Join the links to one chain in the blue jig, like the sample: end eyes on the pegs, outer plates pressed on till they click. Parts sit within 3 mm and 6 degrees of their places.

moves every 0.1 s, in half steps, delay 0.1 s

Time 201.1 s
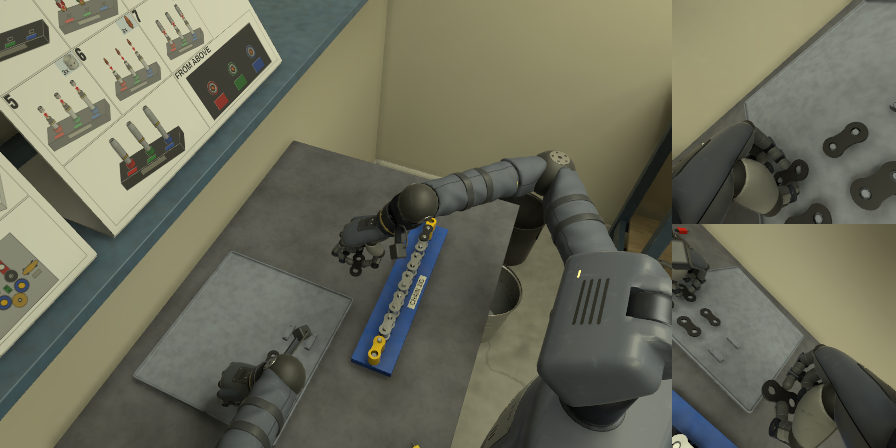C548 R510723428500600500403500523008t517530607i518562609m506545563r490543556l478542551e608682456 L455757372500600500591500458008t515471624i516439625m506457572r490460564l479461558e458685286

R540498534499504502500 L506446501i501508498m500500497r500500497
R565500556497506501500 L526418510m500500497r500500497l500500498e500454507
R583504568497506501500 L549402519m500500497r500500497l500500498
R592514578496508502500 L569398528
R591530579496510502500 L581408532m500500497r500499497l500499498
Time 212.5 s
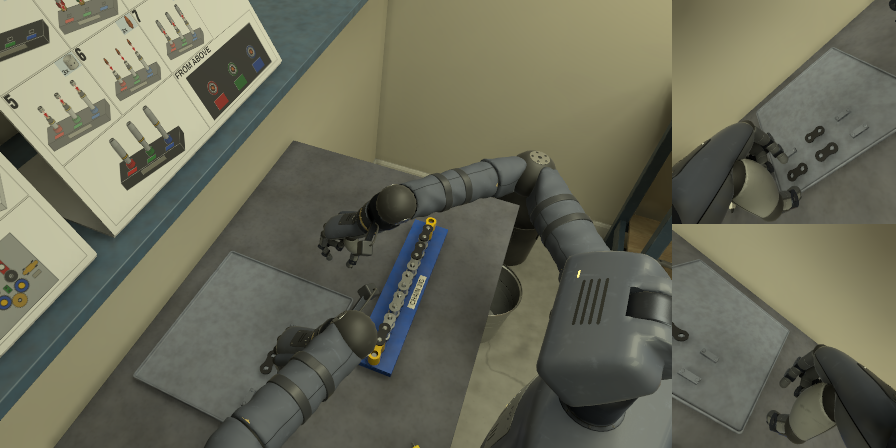C548 R499722430500600500409500541019t515523624i516570625m507543574r490540566l479539560e595681454 L482722368503600498589496455019t515477624i515429625m506456574r490460566l478461559e460666289

R420508410e393502462 L404500418
R422522414e398508453 L408500420501502503500
R427540419e408514452 L417500427
R433558425 L437500445501500503500
R438568432 L455498465501500503500
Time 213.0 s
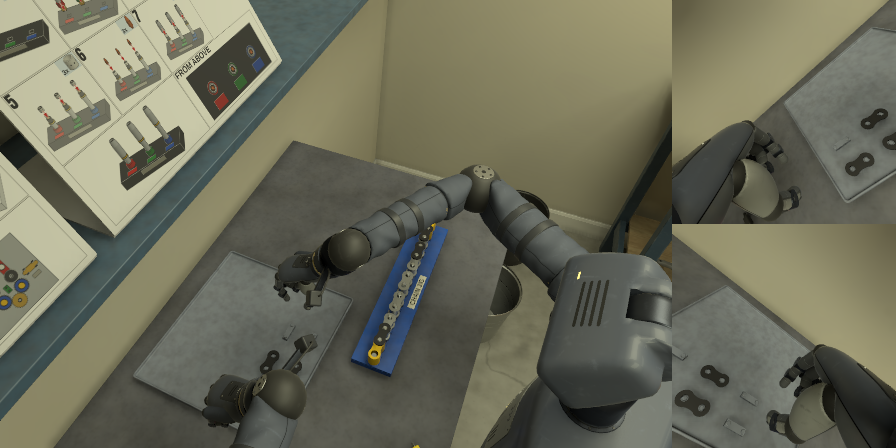C548 R478727406500600500409500541019t515523624i516570625m507543574r490540566l479539560e566682443 L457722346501600499588499453019t515477624i515429625m506456574r490460566l478461559e464673254

R448578442 L479500484
R458576453 L495498497
R476564473e475534472
R492548491e491520488
R500524500
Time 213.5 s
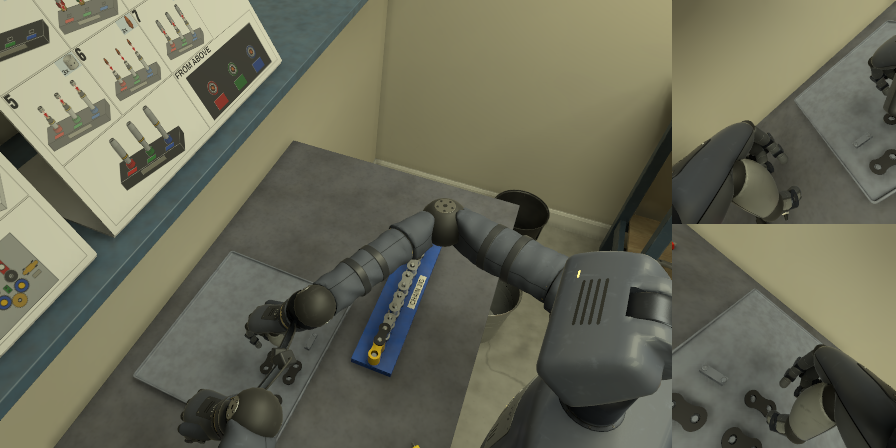C548 R465746391500600500409500541019t515523624i516570625m507543574r490540566l479539560e552692431 L451722341500600500588500453019t515477624i515429625m506456574r490460566l478461559e467675248

hold
hold
hold
R501512498
R501524498
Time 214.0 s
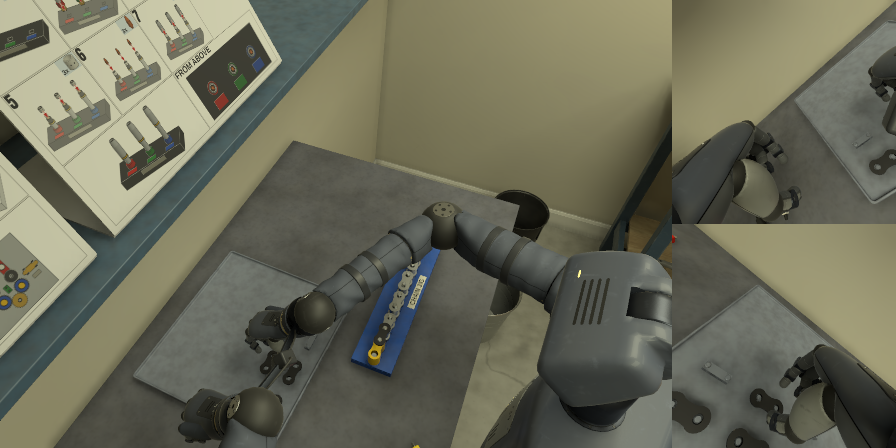C548 R464749391500600500409500541019t515523624i516570625m507543574r490540566l479539560e552694430 L451722341500600500588500453019t515477624i515429625m506456574r490460566l478461559e467675248

R501530498
R501530498
R501524498
R500514500
R502508501
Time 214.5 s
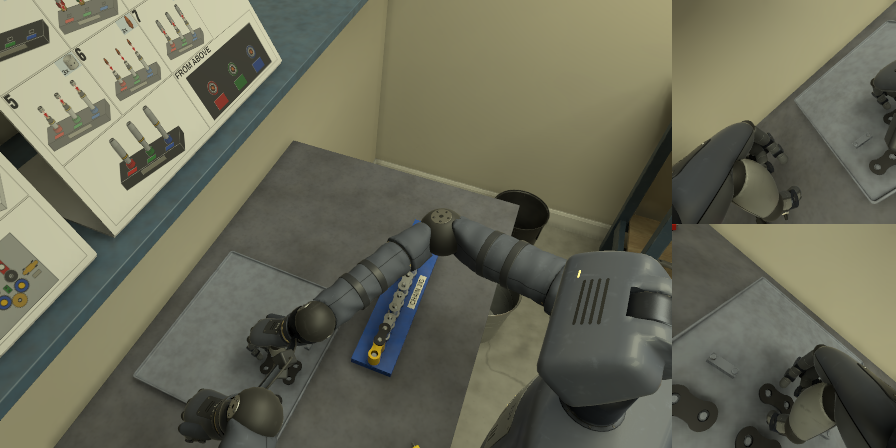C548 R465756391500600500409500541019t515523624i516570625m507543574r490540566l479539560e552698430 L451722341500600500588500453019t515477624i515429625m506456574r490460566l478461559e467675248

hold
hold
R500498500
Rt500505500i500496500
Rt500506500
Rt500506500i500495500
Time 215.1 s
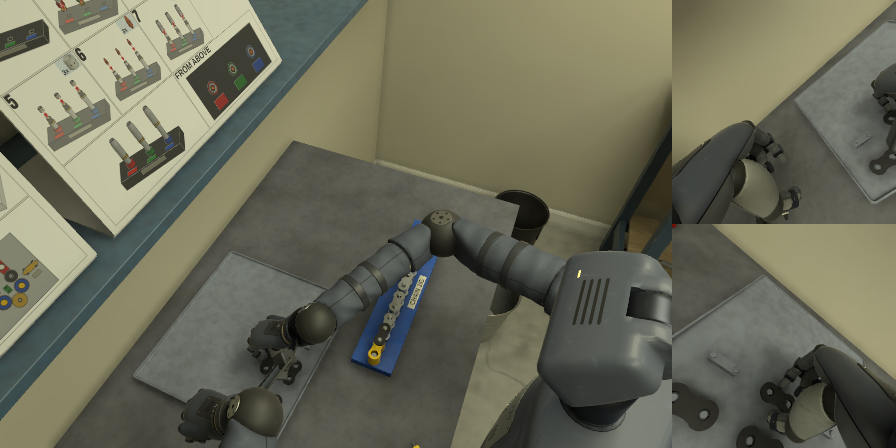C548 R465757391500600500409500541015t515526625i516568625m507543574r490540566l479539560e552698430 L451722341500600500588500453019t515477624i515429625m506456574r490460566l478461559e467675248

Rt500505500i500495500
Rt500504500i500495500
Rt500505500i500495500
Rt500503499i500496499r500500499l500500499
Rt500508497i501492497m500500498r500500497l500500498
R500498500t501510496i502490496m500500497l501500497
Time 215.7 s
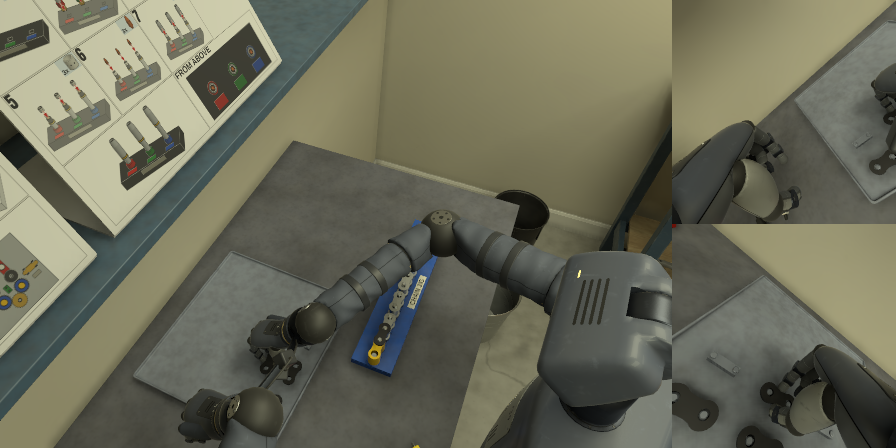C548 R465757391500600500409500541008t515531625i515564626m507543574r490540566l479539560e552698430 L451722341500600500588500453019t515477624i515429625m506456574r490460566l478461559e467675248

R500480500i501491497m500500497r500500497
R501456503t501511497i501490497m500500497r500500497l501501497
R504432516500496500500m500500497r500500497e511456520
R510416535500490500500m500500497r500500497l500500498 L503502502
R514412556500484500500m500500497r500500497l500500498 L511510513
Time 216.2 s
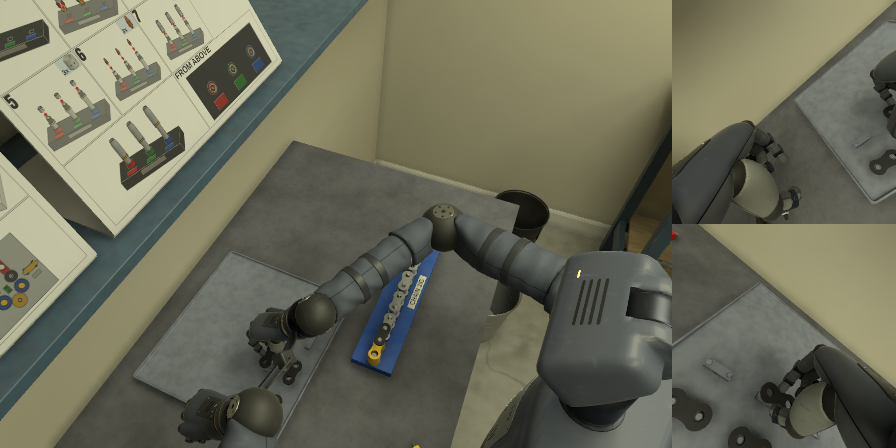C548 R465751391500600500409500541007t515532624i515563625m507544570r490540562l479540556e553693431 L451722341500600500588500453019t515477624i515429625m506456574r490460566l478461559e467675248

R516416569500482500500 L522524531
R515422571500482500500m500500497r500501498l500501498 L532540548500498500500
R513432563498484499500 L541550561500494500500
R508448546498490499500 L548558569500494500500
R506464529500494500500m500501498r499501499l500501499 L550562570500494500500e475516603
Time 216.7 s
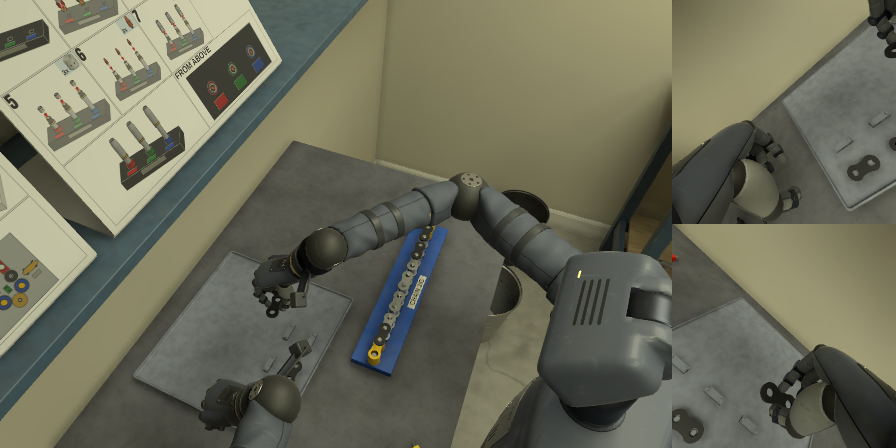C548 R469727409500600500403500526007t515532624i515563625m507544565r490541558l479541552e564683441 L458730351500600500589500455019t515477624i515429625m506456574r490460566l478461559e462676260

R505482515 L545564563e482520591
R501494505 L536560550502496501500e490528577
Rr500501499l500500499 L521552528e496526548
L508540509500500500500
L502522501
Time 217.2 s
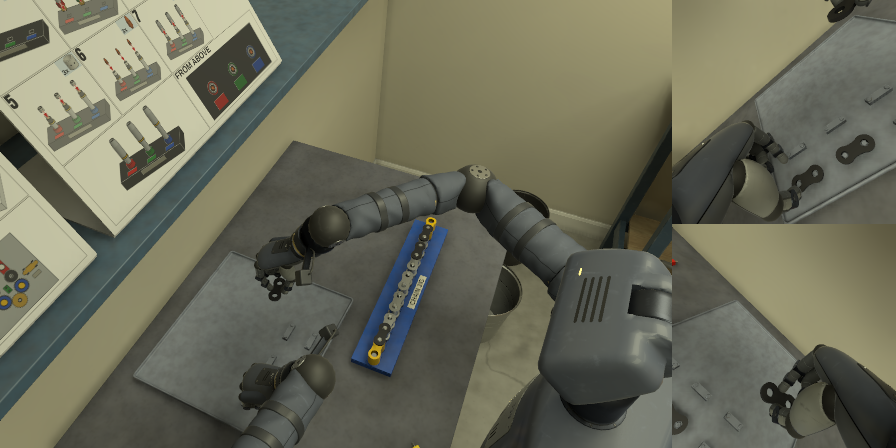C548 R469722413500600500403500523007t515532624i515563625m507545563r490542557l478542551e566681443 L468746366500600500591500458019t515477624i515429625m506456574r490460566l478461559e458682282

hold
hold
R502500501
hold
hold
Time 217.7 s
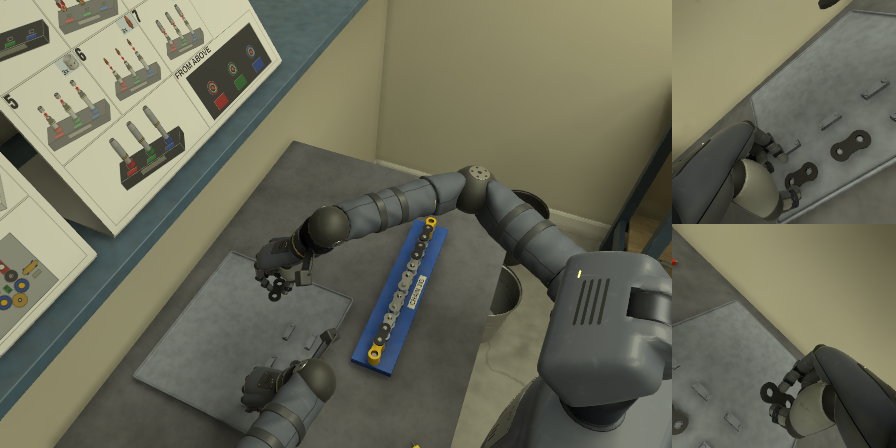C548 R469722413500600500403500523007t515532624i515563625m507545563r490542556l478541551e566681443 L468749366500600500591500458019t515477624i515429625m506456574r490460566l478461559e458684283

L499512502
L498524503
L501530503
L499530502
L500524500
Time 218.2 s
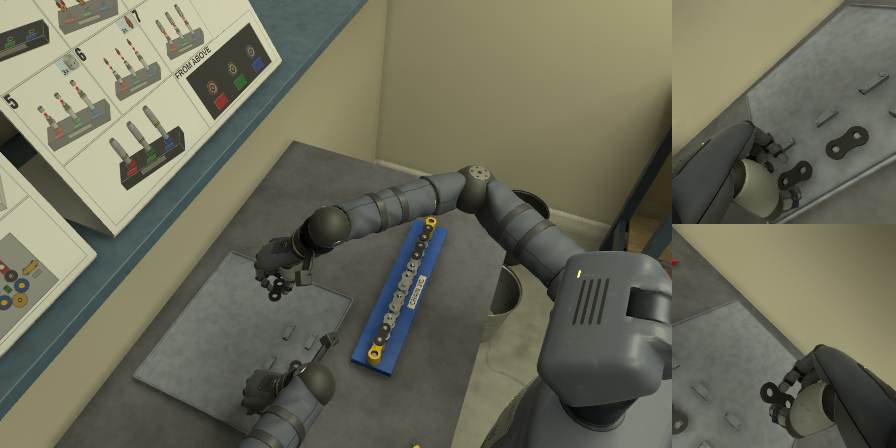C548 R469722413500600500403500523007t515532624i515563625m507545563r490542556l478541551e566681443 L468754366500600500591500458019t515477624i515429625m506456574r490460566l478461559e458686284

L500514500
L500506500
hold
hold
Lt500497501i500504500
Li500505500
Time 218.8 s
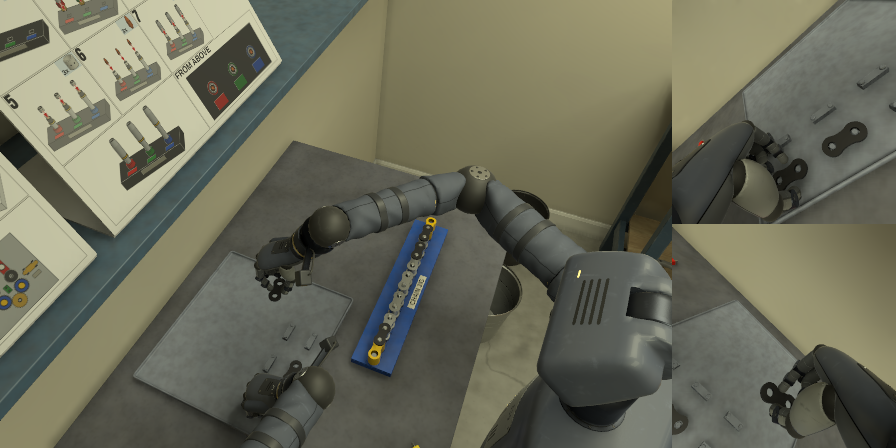C548 R469722413500600500403500523007t515532624i515563625m507545563r490542556l478541551e566681443 L468757367500600500591500458019t515476624i515429625m506456574r490460566l478461559e458688284

Lt500496500i500505500
Lt500495500i500505500
Lt500495500i500505500
Lt499496500i500505500
Lt499500500i500501500
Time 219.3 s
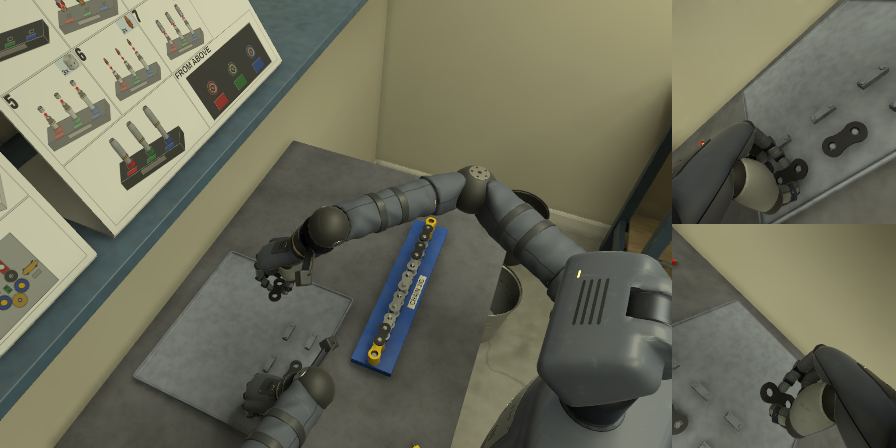C548 R469722413500600500403500523007t515532624i515563625m507545563r490542556l478541551e566681443 L468757367500600500591500458009t516470625i515437626m506456574r490460566l478461559e458688284

Lt500495498i500505498m500500499
Lt501491497i501509497m500500497r500500497l501500498
Lt501489497i501510497
R504500500 L501496498m500500497r500500497l501500497
R524500507500496500500 L501476498m500500497r500500497
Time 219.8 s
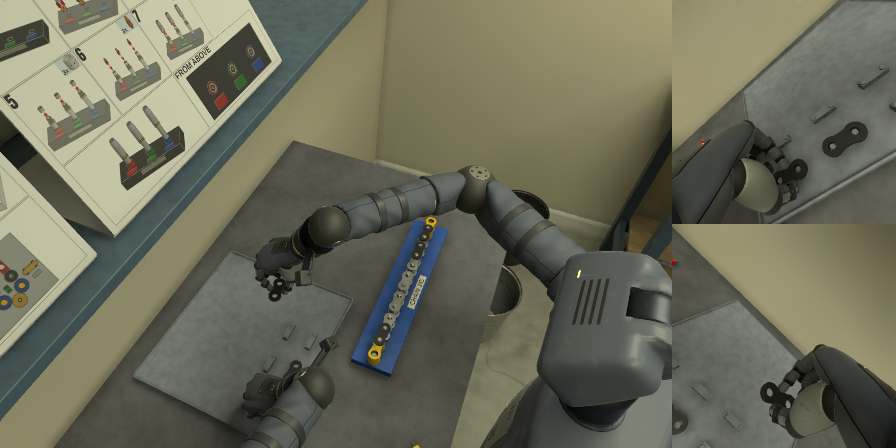C548 R469722413500600500403500523007t515532624i515563625m507545563r490542556l478541551e566681443 L468757367500600500591500458007t515469624i515438625m507456572r490460563l479461557e458688284

R548498516500492500500e547496527 L500448500500502500500m500500497l500500498e498468492
R574498524500486500500e571496536 L501418498500510500500m500500497r500500497l500500498e498454480
R588498527500482500500 L500398496500518500500e502446464
R578500521500486500500 L500392493500522500500m500500497r500499497l500499498e505444459
R554500515500490500500 L496398491500522500500
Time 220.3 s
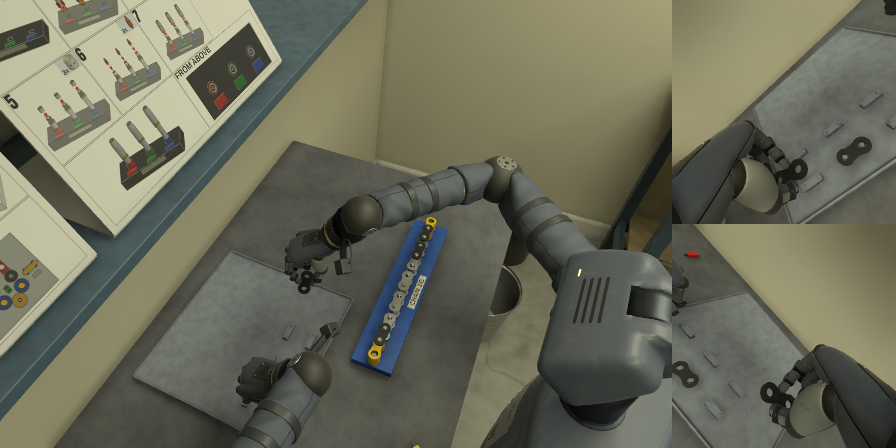C548 R486722418499600500401499513007t515532624i515563625m507545563r490542556l478541551e580681450 L468738366500600500586500450007t515469624i515438625m507456567r491460559l479461554e458679280

R526498508 L496418491500516500500m500500497r499499498l500499498
R506500501 L497446494500510500500
R498502499499500497500 L498474499m500499498r499499499l500499498
hold
L500498500
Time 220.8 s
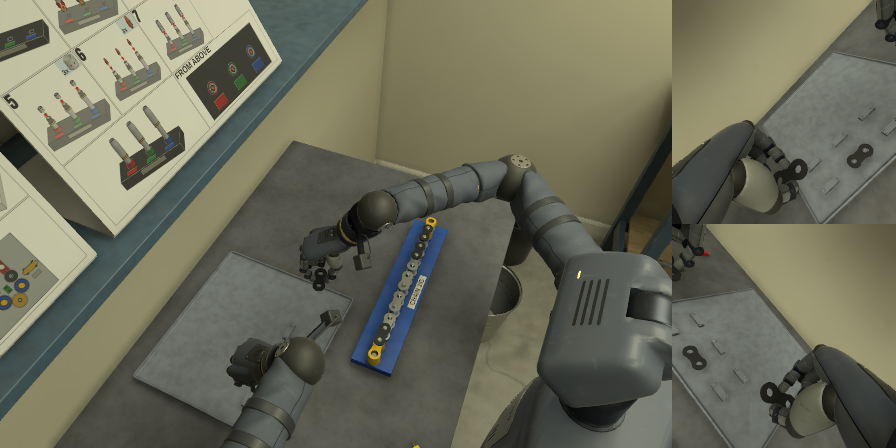C548 R491722420500600500400500510007t515532624i515563625m507545563r490542556l478541551e588682453 L467722364500600500581500441008t515469624i515438625m507455564r490458557l478459551e459671273

R502498501 Lm500500499r500499499
B500500499
B500500491
B500500475
L502500504 B500500458
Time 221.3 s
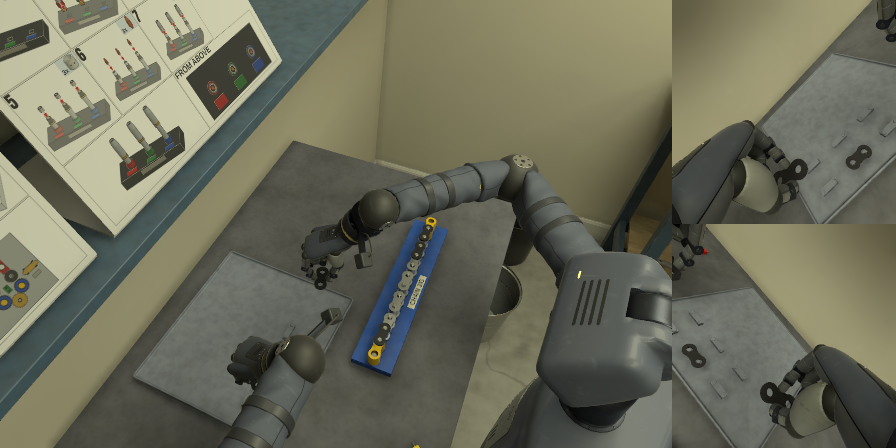C548 R493722421500600500401500512007t515532624i515563625m507545563r490542556l478541551e589682453 L468722366500600500580500439008t515469624i515438625m507455563r490457556l478459551e459671274

R504500505 L503500506498502499500 B500500445
B500500436
L502498501500500500500 B500500432
B500500434
R501500498 B500500441
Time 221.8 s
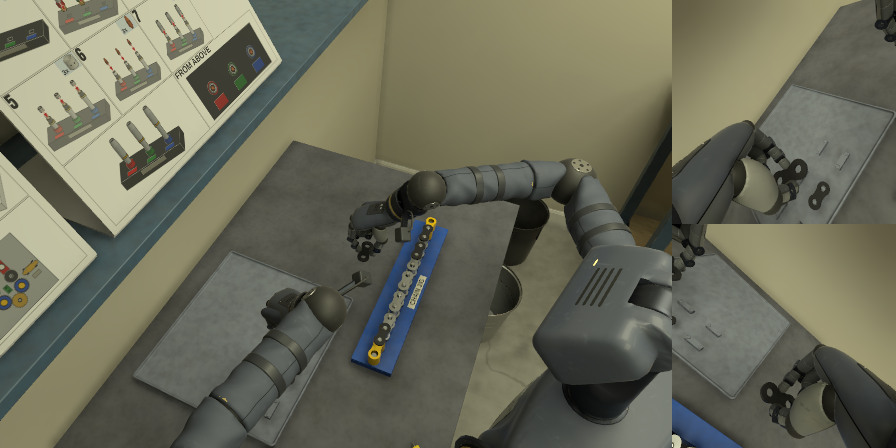C548 R518722441500600500406500533007t515532624i515563625m507545563r490542556l478541551e617682450 L482722392500600500564500423008t515469624i515438625m507455562r490457556l478459551e453671302

Rt500510497r500501499 B500500452
B500500467
R497498498 B500500485
R493498496 L496500495
hold
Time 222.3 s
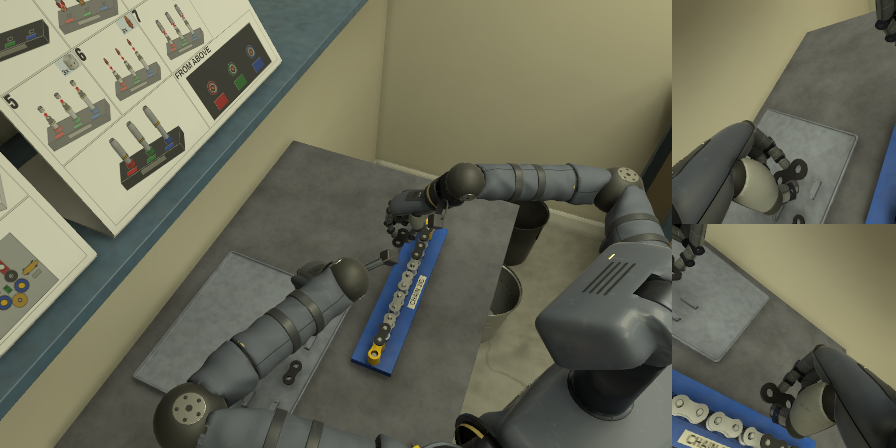C548 R535722449500600500411500545007t515532624i515563625m507545563r490543556l478541551e637682444 L492722406500600500553500415008t515469624i515438625m507455562r490457556l478459551e452671323

hold
hold
hold
R514524499500498500500
R528550495501496498500
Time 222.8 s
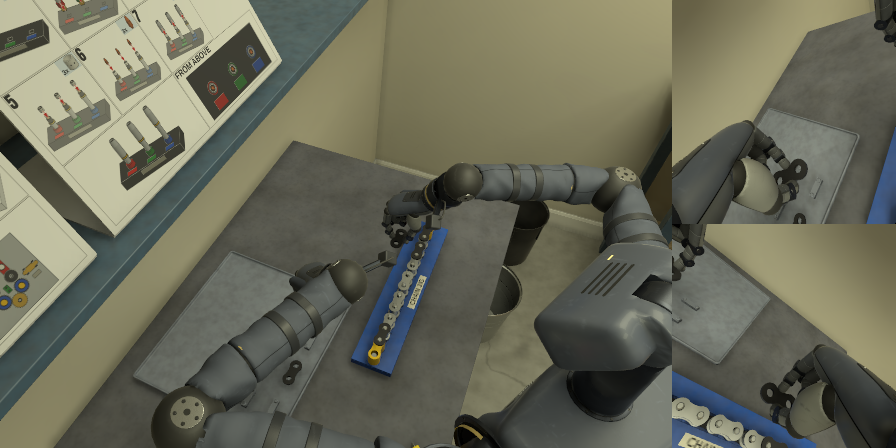C548 R534722448500600500411500545007t515532624i515563625m507545563r490543556l478541551e636682444 L492722405500600500553500415008t515469624i515438625m507455562r490457556l478459551e452671322

R540576495501494498500
R544590495499492497500
R532582496499494497500
R514560499
R501532498
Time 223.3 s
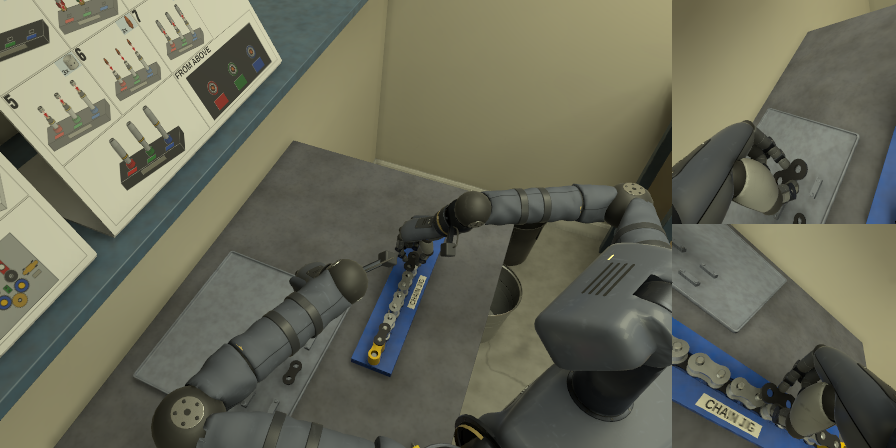C548 R543743447502600500408502540007t515532624i515563625m507545563r490543556l478541551e645691442 L492722405500600500553500415008t515469624i515438625m507455562r490457556l478459551e452672322

hold
hold
hold
R500502500500502500500
R500506500500506500500e502496501
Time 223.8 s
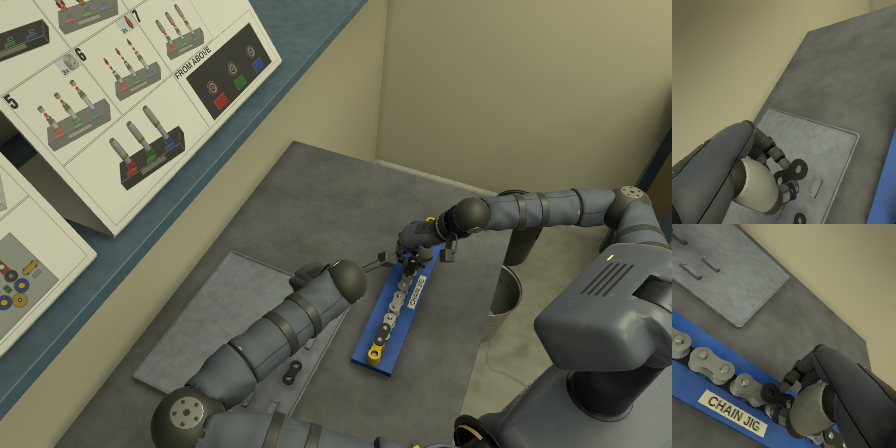C548 R543745447502600500409502540007t515532624i515563625m507545563r490543556l478541551e645693442 L492722405500600500553500415008t515469624i515438625m507455562r490457556l478459551e452672322

R501510498
R500508500
R500506500
R500504500
hold
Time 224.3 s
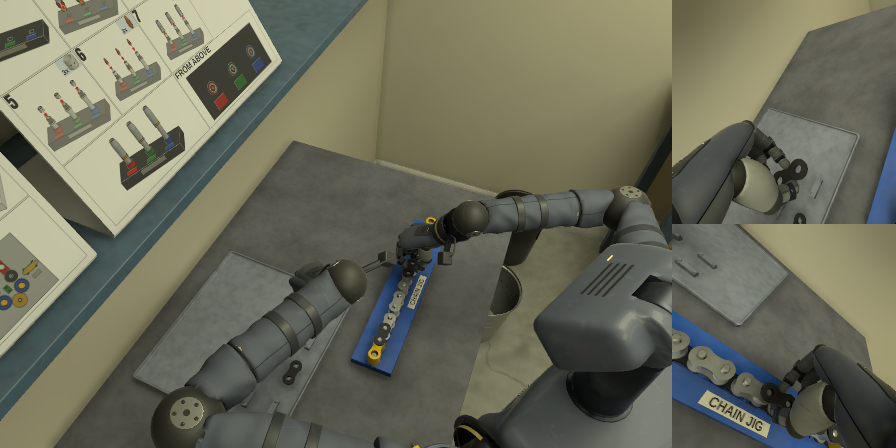C548 R543747447502600500410502543007t515532624i515563625m507545563r490543556l478541551e645693442 L492722405500600500553500415008t515469624i515438625m507455562r490457556l478459551e452672322

hold
hold
R503504499502500504500
R503506499504500505500
R501506498
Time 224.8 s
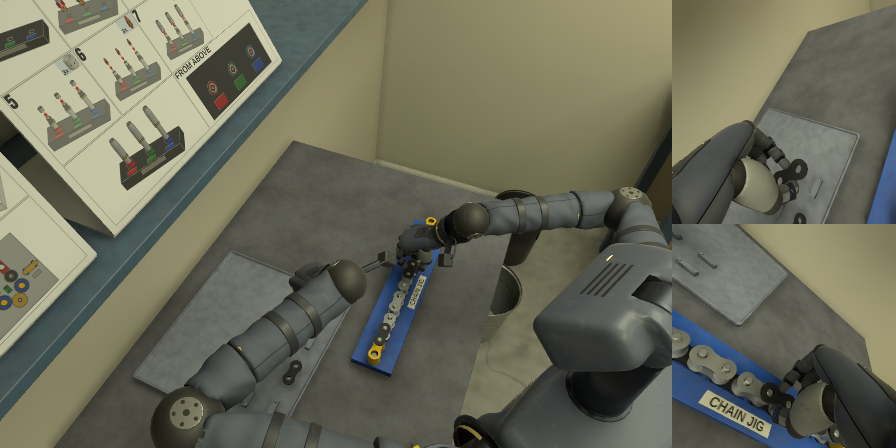C548 R543748447501600501409500542007t515532624i515563625m507545563r490543556l478541551e645694442 L492722405500600500553500415008t515469624i515438625m507455562r490457556l478459551e452672322

R500504500
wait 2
R502502501t501508498i501493498
Rt500503500i500497500
R500502500t500499500i500501500
Rt500498500i500502500
Rt500497500i500503500
Rt500496500i500504500
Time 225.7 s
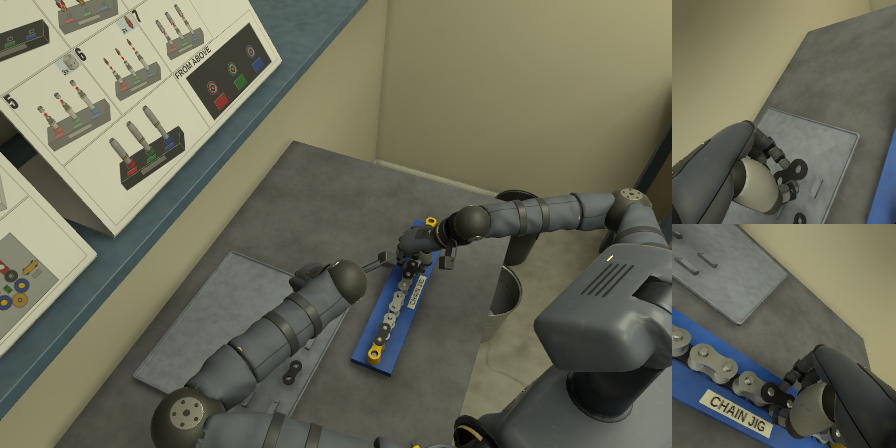C548 R543749447500600502410499543010t514530624i515565625m507545563r490543556l478541551e646695442 L492722405500600500553500415008t515469624i515438625m507455562r490457556l478459551e452672322

Rt500495500i500504500m500499505r500498504l500499504
Rt501496500i500503500m500498507l500499503
Rt501497500m499499507r500498507l501498505
Ri500501500m499500506l501500503
R500496500t500499500m500500502r500500504l500500503 L502500501500502500500
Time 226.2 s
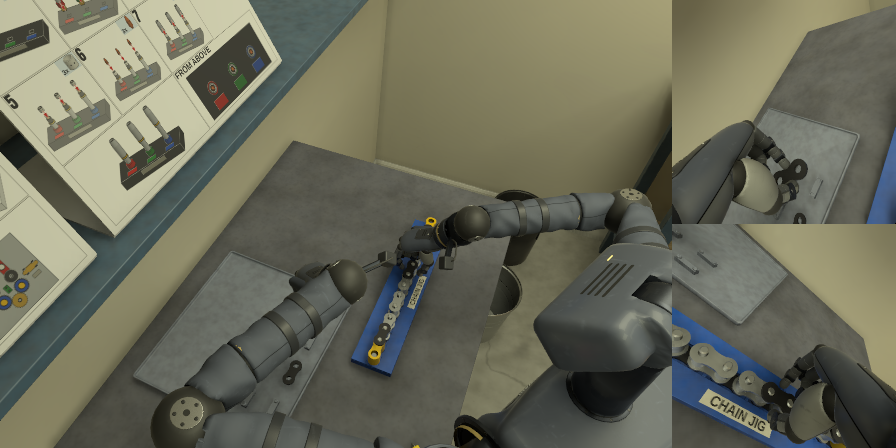C548 R543749447500600502410499543017t515524624i515570625m507543570r490541560l478540555e646695442 L492722405500600500553500415008t515469624i515438625m507455562r490457556l478459551e452672322

R500478500m500500502r500500502l500500502 L514500503500514500500
R501456503m500501502r500500502 L527500509500530500500
R497434517499500502500r500500502l501500501 L540498511500548500500
R496420532l501500501 L545500514502562501500
R492418542498500499500 L545500514502568501500e497506494
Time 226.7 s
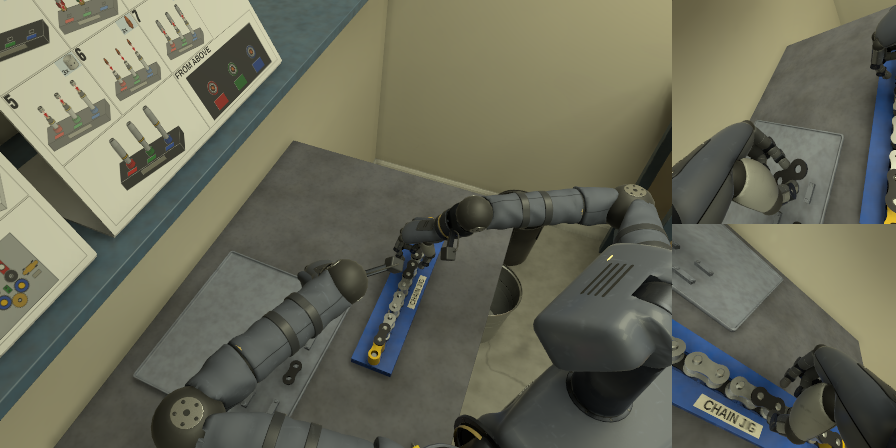C548 R543740449500600502410499543018t515524624i515570625m506543574r490540565l478540558e646691442 L497722407500600500534500406008t515469624i515438625m507455562r490457556l478459551e452672322

R492424542l500499501 L543502513500570500500e498500496
R495442534498498499500 L541504512501572498500
R496460523 L539506513503572499500t502491497
R498480512 L539508513503572499500
L537510512501572498500
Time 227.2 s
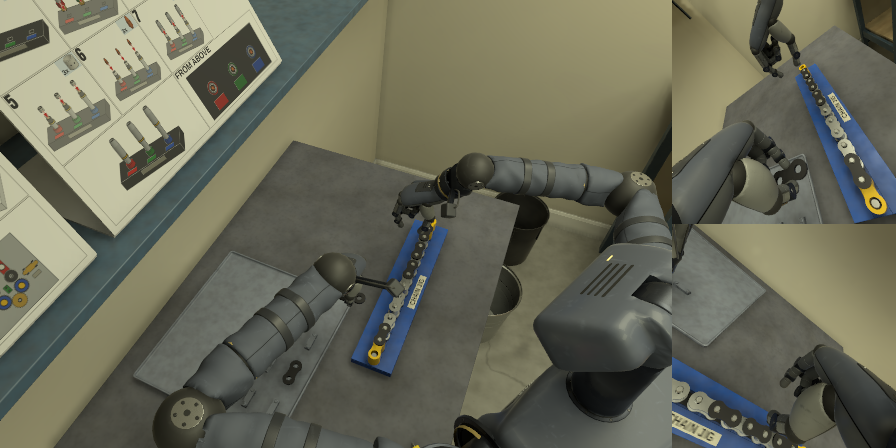C548 R541723458500600500409500542019t515524624i515570625m506544574r490540566l479539559e644684443 L508723410499600501470501405008t515469624i515438625m507455562r490457556l478459551e452674323

L535514511501572498500
L532516512503574499500
L533520510502574501500
L533522510500572500500e522526559
L531524511501572498500
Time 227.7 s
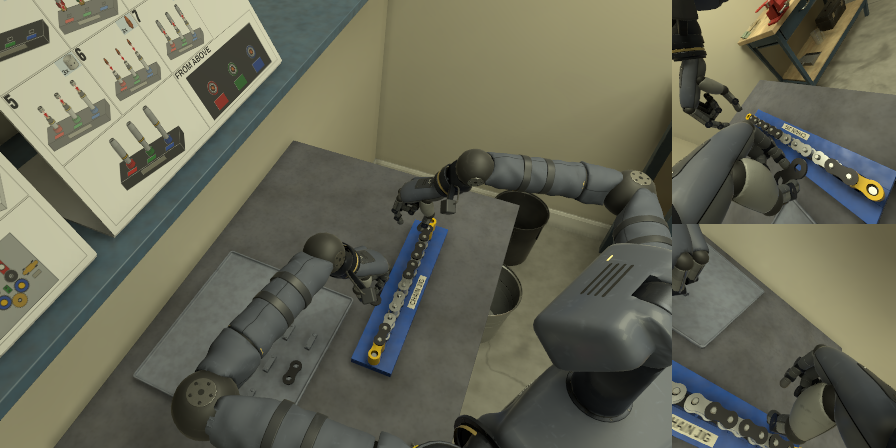C548 R541722458500600501409500542019t515524624i515570625m506544574r490540566l479539559e643683443 L518727414501600502417502445008t516469624i515438625m507455562r490457556l478459551e455682334

L531526511501572498500
L533530510503572499500
L532532512502572501500t500491498e549524572
L531538511500568500500e553520569
L527544509500560500500e552520562
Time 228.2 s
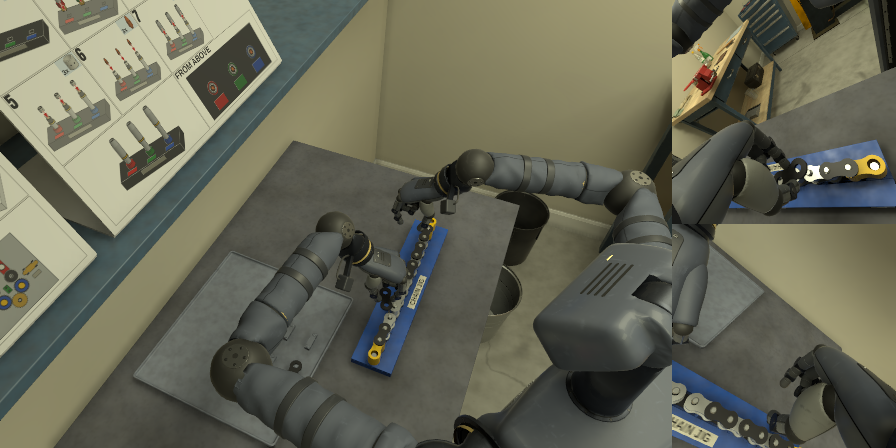C548 R541722458500600501409500542019t515524624i515570625m506544574r490540566l479539559e643683443 L526734416503600502400503502008t516469624i515438625m507455562r490457556l478459551e465689352

L518546505500538500500e535522536
L508540502502516501500
L501526498
hold
L500500500500500500500
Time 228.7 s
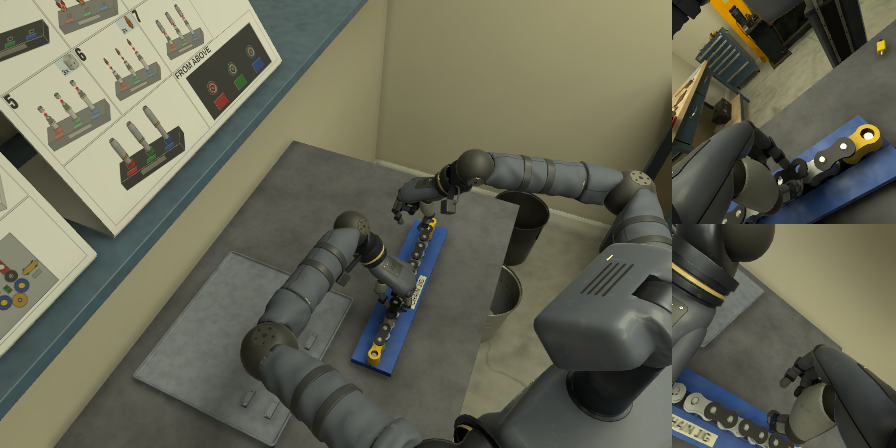C548 R541722458500600501409500542019t515524624i515570625m506544574r490540566l479539559e643683443 L531745418503600501408503539008t516469624i515438625m507455562r490457556l478459551e472695361

hold
hold
L500498500500506500500
L500498500502510501500
L500502500
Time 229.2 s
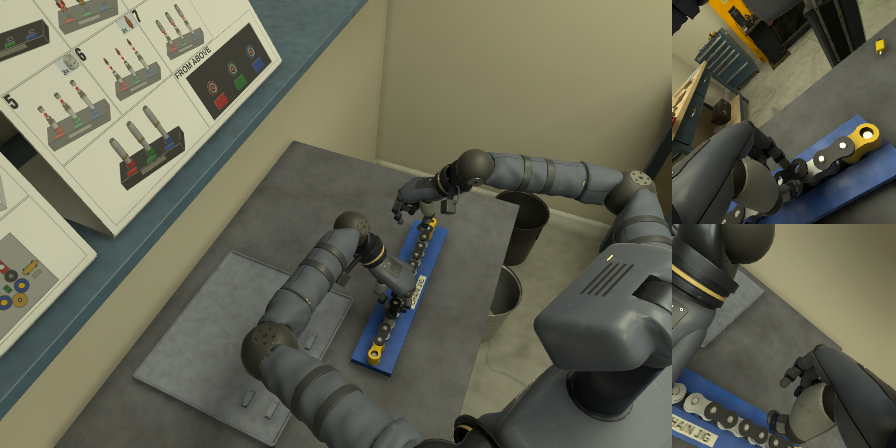C548 R541722458500600501409500542019t515524624i515570625m506544574r490540566l479539559e643683443 L531745418503600501409503540008t516469624i515438625m507455562r490457556l478459551e473695361

L500508500500502500500
L501510498
L501510498
L500506500
L500504500
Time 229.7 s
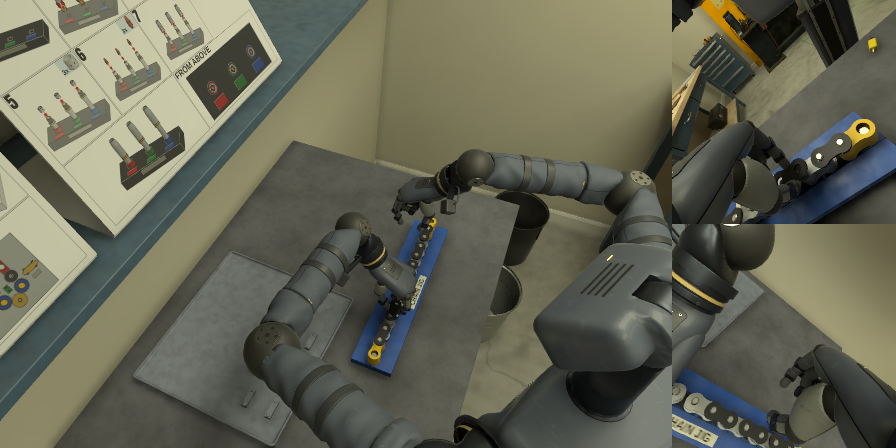C548 R541722458500600501409500542019t515524624i515570625m506544574r490540566l479539559e643683443 L531747418503600501410502543008t516469624i515438625m507455562r490457556l478459551e473696362

hold
L500502500
hold
hold
L502502501491504504500
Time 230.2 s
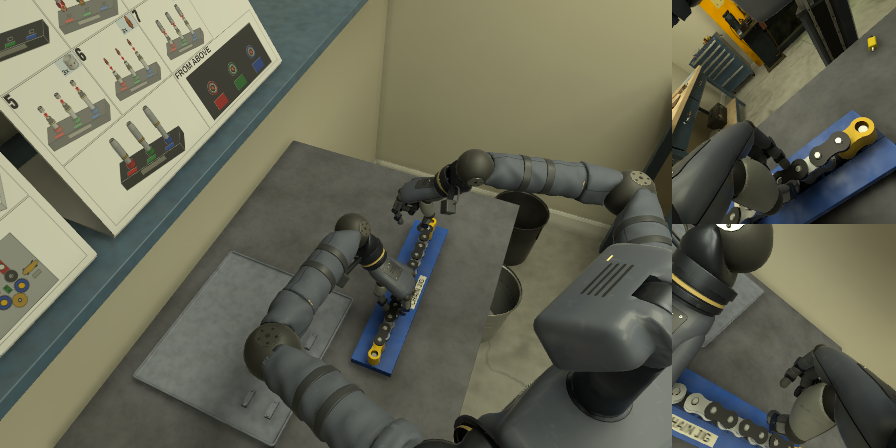C548 R541722458500600501409500542019t515524624i515570625m506544574r490540566l479539559e643683443 L531748418503600501410502543008t516469624i515438625m507455562r490457556l478459551e474696362

L503504502482506508500
L502504504485504505500t499491498
L502506501
hold
hold
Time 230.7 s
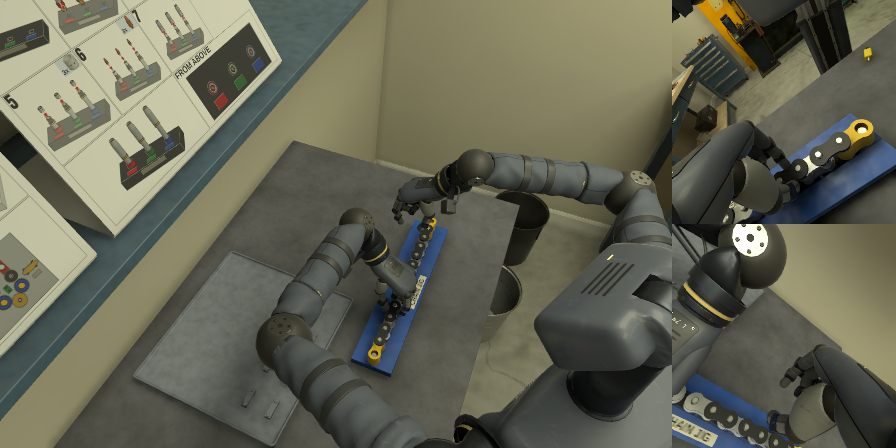C548 R541722459500600500409500542019t515524624i515570625m506544574r490540566l479539559e643683443 L531749418500600492411503545008t516470624i515439625m507455562r490457556l478459551e478696366

hold
hold
Lt500492498i501507498
Lt500497499i500502499
Lt500501500i500499500
Lt500502500i500498500
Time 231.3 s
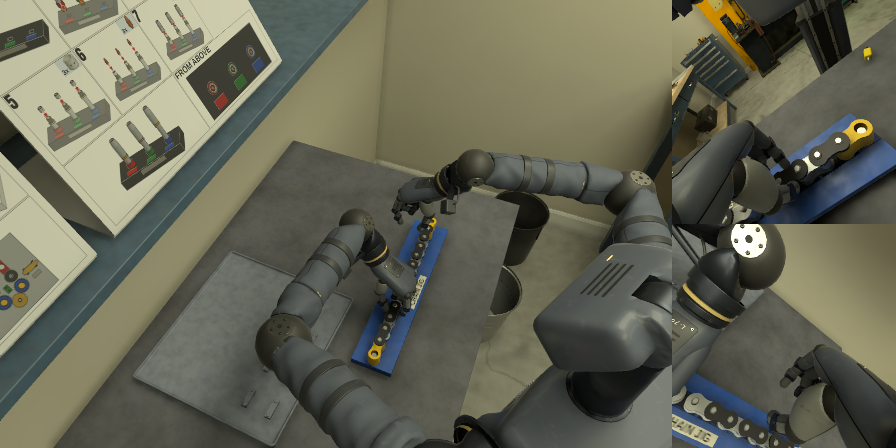C548 R541722458500600501409500542019t515524624i515570625m506544574r490540566l479539559e643683443 L531749418500600492411503545009t515471624i515438625m507455562r490457556l478459551e478696366

Lt500503500i500497500
Lt500504500i500496500
Lt500505500i500494500m500501505r500500503l500501504
Lt500503500m500501506r500501504l500501503
Li500497500m500500506r500502507l501502505
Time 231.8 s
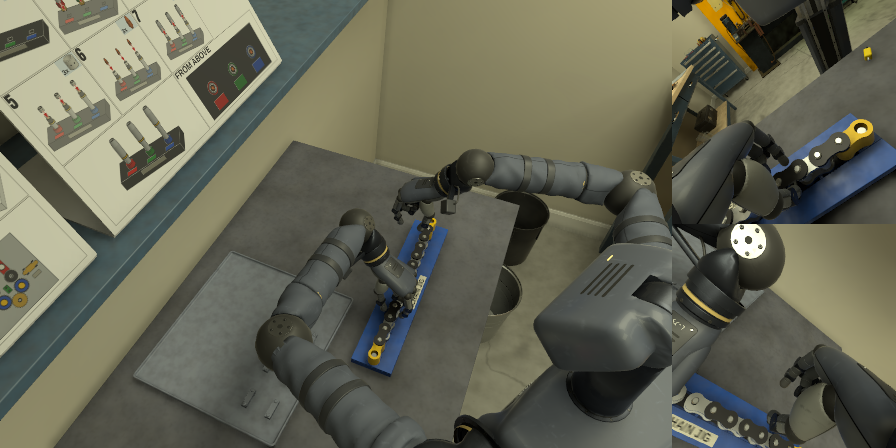C548 R541722458500600501409500542019t515524624i515570625m506544574r490540566l479539559e643683443 L531749418500600492411503545017t515476624i515432625m507456565r490458558l478459553e478696366

Lm499500506r500501504l500500503
L500496500m499501505r500500503l500500503
L498474499m500500502r500500502l500500502
L493450496m500500502r500500502e490470497
L469432482502500501500r500500502l501500501e471462479
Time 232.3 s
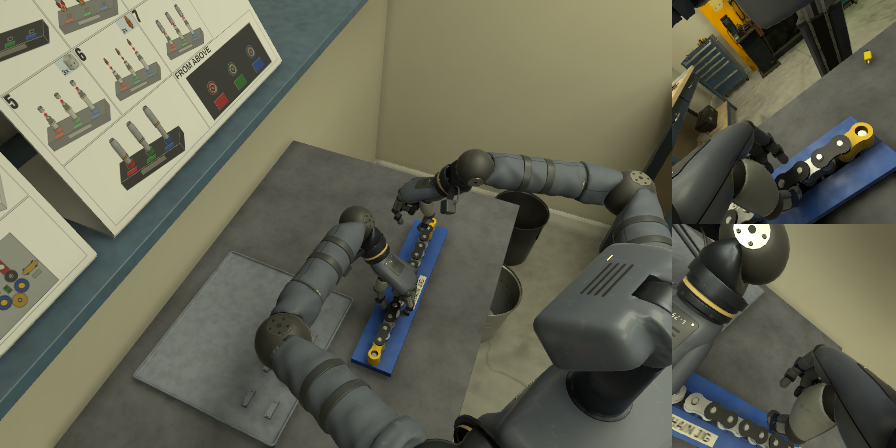C548 R541722459500600500409500542019t515524624i515570625m506544574r490540566l479539559e643683443 L531745418500600492411503545019t515477624i515430625m506456572r490459564l478460558e478695366

L444424466l501500501e454462460
L425422455503498499500r500501501e444460445
L416426450503498499500l500501501e442464432
Re502492501 L409444446503498499500e443474426
L402468442503500499500e448486422
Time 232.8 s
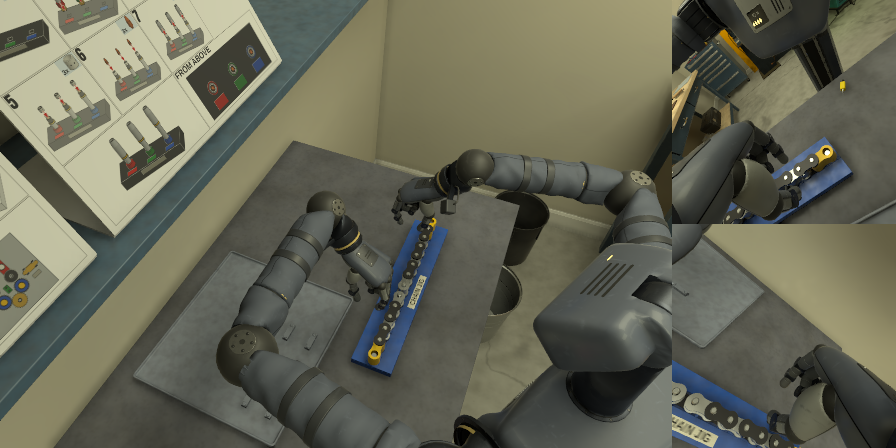C548 R541722458500600500409500542019t515524624i515570625m506544574r490540566l479539559e643683443 L513725407500600496410502544019t515477624i515430625m506457574r490460566l479461559e466685354

L399498440503500499500e454500416
L400528441503498499500e461512420
L409558446502498501500
L419574452502498501500
L430580458
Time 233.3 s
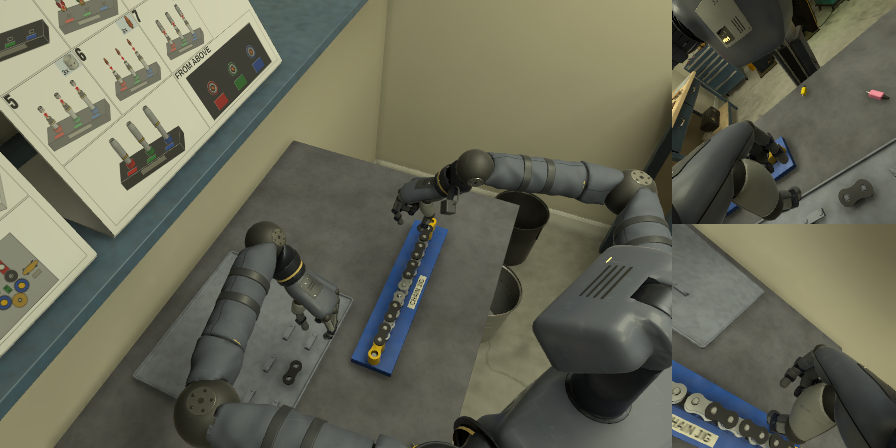C548 R541722458500600501409500542019t515524624i515570625m506544574r490540566l479539559e643683443 L487731392500600499410501543019t515477624i515430625m506457574r490460566l478461559e454686332

L442578465502500501500
L464566479
L484550491e500512488
L497528498
hold
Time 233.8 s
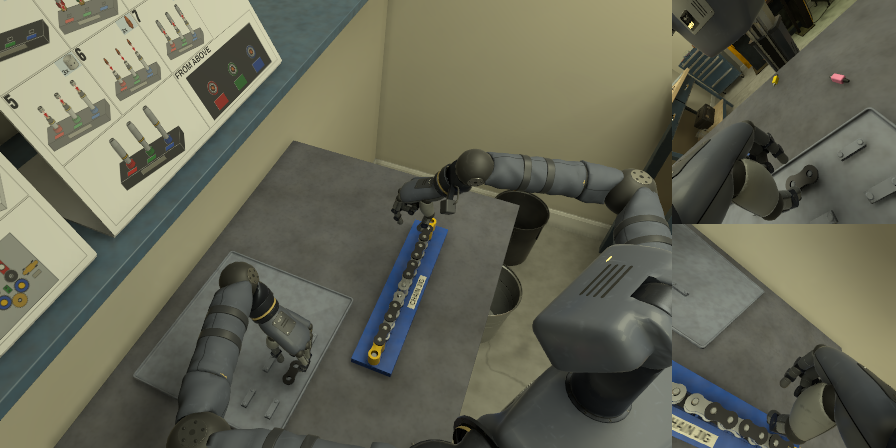C548 R541722458500600501409500542019t515524624i515570625m506544574r490540566l479539559e643682443 L477749385500600500410500543019t515477624i515430625m506457574r490460566l478461559e452693323

hold
hold
L500512500
L502524501
L502530501
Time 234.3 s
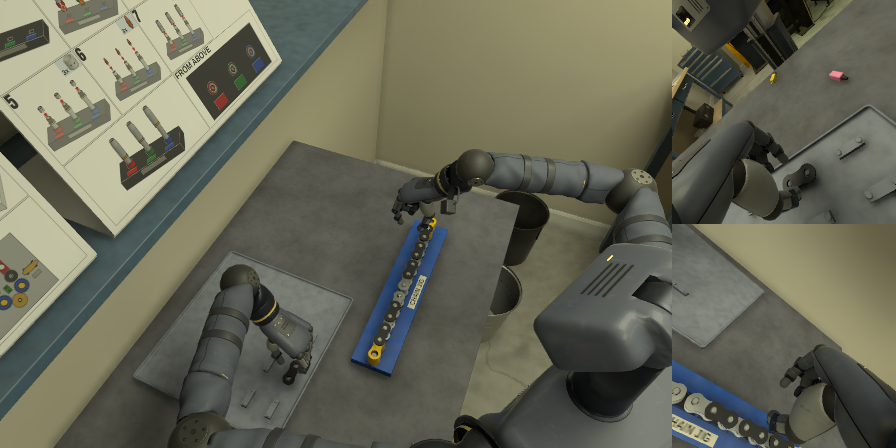C548 R541722458500600501409500542019t515524624i515570625m506544574r490540566l479539559e643682443 L477751385500600500410500543019t515477624i515430625m506457574r490460566l478461559e452693323

L500528500
L501522498
L501514498
hold
L500502500
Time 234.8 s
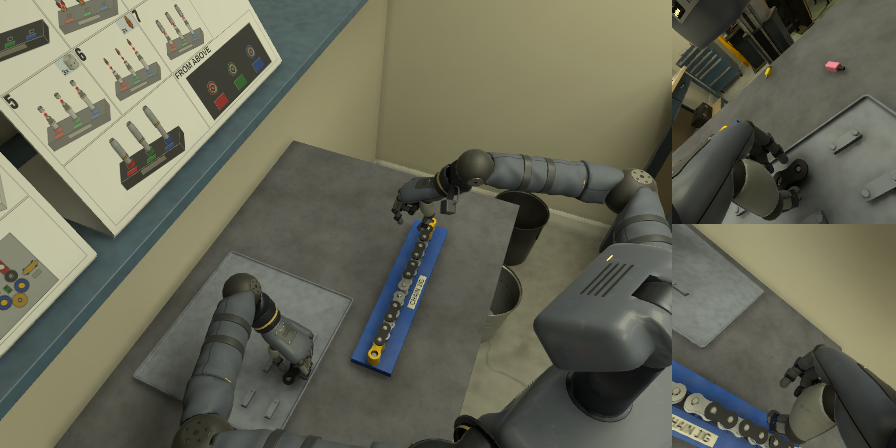C548 R541722458500600501409500542019t515524624i515570625m506544574r490540566l479539559e643682443 L477757385500600500410500543019t515477624i515430625m506457574r490460566l478461559e452696323

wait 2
Lt500496500i500503500
Lt500495500i500504500
Lt500495500i500504500
Lt500496500i500504500
Lt500496500i500504500
